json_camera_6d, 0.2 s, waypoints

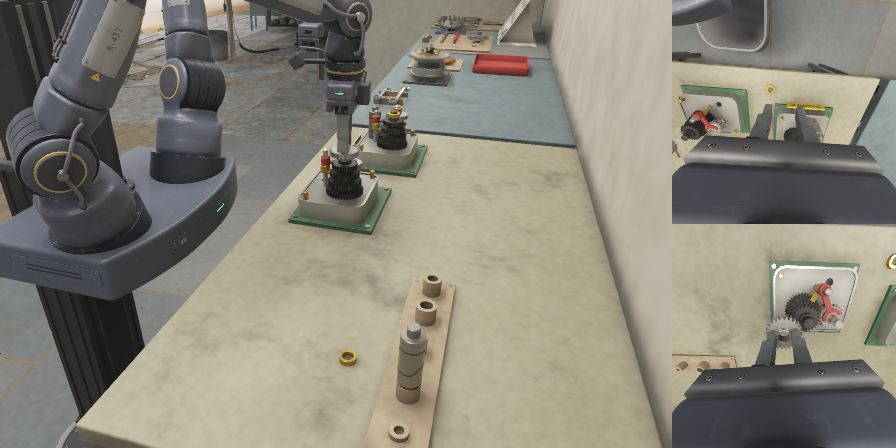R 15 -150 966, 0 87 49, 17 -48 86, 21. L -43 -342 1212, 0 87 49, 29 -47 83, 33. Base. Camera 1358, 0 -87 -49
{"right": {"position": [0.015, -0.150, 0.966], "rotation": [-0.985, -0.087, 0.147, 0.171, -0.478, 0.861], "gripper": 0.021}, "left": {"position": [-0.043, -0.342, 1.212], "rotation": [-0.956, -0.143, 0.257, 0.294, -0.466, 0.835], "gripper": 0.033}, "base": [0.000, 0.000, 0.000]}

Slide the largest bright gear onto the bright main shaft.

{"right": {"position": [0.030, -0.197, 1.031], "rotation": [-0.984, -0.090, 0.155, 0.179, -0.487, 0.855], "gripper": 0.000}, "left": {"position": [-0.043, -0.342, 1.211], "rotation": [-0.956, -0.145, 0.255, 0.293, -0.470, 0.833], "gripper": 0.033}, "base": [0.000, 0.000, 0.000]}
